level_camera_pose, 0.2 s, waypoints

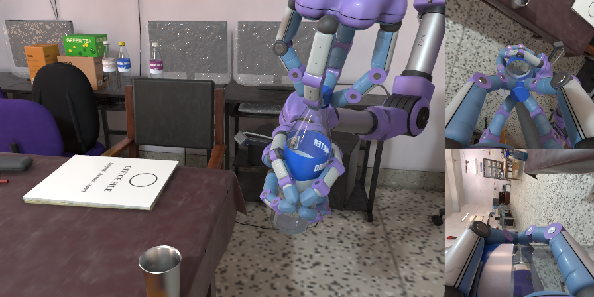R 110 304 493, -19 21 -96, 62 78 4, 11, tips 0 -13 169, 11 -3 169, 0 17 169, -15 -3 169. L 135 138 518, -8 97 25, -87 -19 46, 26, tips 0 24 176, 23 0 176, -1 -21 177, -22 0 176. Camera 1307, 0 39 92, 100 1 0
R528576373481521404562578504011t500500500i500500500m500500500r500500500 L534535379492597525413481546026t500500500i500500500m500500500r500500500

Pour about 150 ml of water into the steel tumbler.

R528576373481521404562578505000t500514491i491494495m506497499r506493497 L534534380492597525413481546011t500487493i478499487m502522487r519500489
